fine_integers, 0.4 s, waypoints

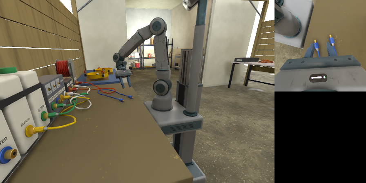R 308 -79 100, -16 47 -87, 94 33 1, 42. Base. Camera 410 800 350, -19 -93 -32, -98 21 -3
30774,-7942,9996,-15546,-21988,-4213,4222,0,0,0

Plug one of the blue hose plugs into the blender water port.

28581,-8318,6698,-13499,-23026,-3629,4222,17,0,1
